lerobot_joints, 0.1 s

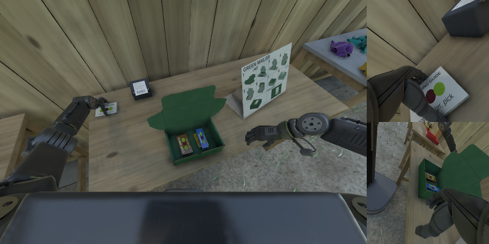R joints 47 92 -75 123 104 -44 -57, 331 -310 962, -2 -8 -100, 26 96 -9, 50, tips 12 8 105, 18 71 105, 4 71 105, -11 71 102, -23 73 92. L joints 44 38 -41 36 54 -32 4, 625 482 831, 3 1 -100, -97 -25 -3, 81, tips 13 12 102, 17 -84 105, 3 -84 105, -11 -84 102, -23 -79 90. Torso joints 819. Base. Head 0 58. Camera 122 -1 1475, 53 0 -85, 0 -100 0
{"right_j1.pos": 46.9, "right_j2.pos": 92.0, "right_j3.pos": -75.1, "right_j4.pos": 123.4, "right_j5.pos": 104.0, "right_j6.pos": -44.1, "right_j7.pos": -57.4, "right_grip.pos": 62, "right_thumb_x.pos": 12.2, "right_thumb_y.pos": 7.9, "right_thumb_z.pos": 104.6, "right_index_x.pos": 17.8, "right_index_y.pos": 70.8, "right_index_z.pos": 105.4, "right_middle_x.pos": 3.6, "right_middle_y.pos": 70.6, "right_middle_z.pos": 105.2, "right_ring_x.pos": -10.9, "right_ring_y.pos": 70.9, "right_ring_z.pos": 102.1, "right_little_x.pos": -22.9, "right_little_y.pos": 73.2, "right_little_z.pos": 91.7, "left_j1.pos": 43.9, "left_j2.pos": 38.5, "left_j3.pos": -40.5, "left_j4.pos": 36.1, "left_j5.pos": 53.8, "left_j6.pos": -32.4, "left_j7.pos": 4.2, "left_grip.pos": 100, "left_thumb_x.pos": 13.2, "left_thumb_y.pos": 12.4, "left_thumb_z.pos": 102.3, "left_index_x.pos": 17.5, "left_index_y.pos": -83.8, "left_index_z.pos": 105.3, "left_middle_x.pos": 3.3, "left_middle_y.pos": -84.0, "left_middle_z.pos": 105.4, "left_ring_x.pos": -10.9, "left_ring_y.pos": -83.7, "left_ring_z.pos": 102.1, "left_little_x.pos": -22.7, "left_little_y.pos": -79.1, "left_little_z.pos": 90.1, "t1.pos": 819.0, "forward.pos": 0.0, "left.pos": 0.0, "turn_left.pos": 0.0, "pan.pos": 0.0, "tilt.pos": 57.9}

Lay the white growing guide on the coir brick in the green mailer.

{"right_j1.pos": 46.9, "right_j2.pos": 92.1, "right_j3.pos": -75.1, "right_j4.pos": 123.4, "right_j5.pos": 104.0, "right_j6.pos": -44.1, "right_j7.pos": -57.4, "right_grip.pos": 62, "right_thumb_x.pos": 12.2, "right_thumb_y.pos": 8.1, "right_thumb_z.pos": 104.6, "right_index_x.pos": 17.7, "right_index_y.pos": 71.3, "right_index_z.pos": 105.5, "right_middle_x.pos": 3.2, "right_middle_y.pos": 70.0, "right_middle_z.pos": 105.5, "right_ring_x.pos": -10.9, "right_ring_y.pos": 70.5, "right_ring_z.pos": 102.4, "right_little_x.pos": -23.4, "right_little_y.pos": 72.8, "right_little_z.pos": 91.7, "left_j1.pos": 42.9, "left_j2.pos": 40.8, "left_j3.pos": -40.6, "left_j4.pos": 41.3, "left_j5.pos": 51.7, "left_j6.pos": -34.7, "left_j7.pos": 8.2, "left_grip.pos": 85, "left_thumb_x.pos": 11.1, "left_thumb_y.pos": 3.5, "left_thumb_z.pos": 104.3, "left_index_x.pos": 17.5, "left_index_y.pos": -74.7, "left_index_z.pos": 106.3, "left_middle_x.pos": 3.5, "left_middle_y.pos": -79.8, "left_middle_z.pos": 105.6, "left_ring_x.pos": -10.0, "left_ring_y.pos": -80.5, "left_ring_z.pos": 103.0, "left_little_x.pos": -22.8, "left_little_y.pos": -79.3, "left_little_z.pos": 90.6, "t1.pos": 819.0, "forward.pos": 0.0, "left.pos": -0.1, "turn_left.pos": 0.0, "pan.pos": -0.1, "tilt.pos": 57.9}
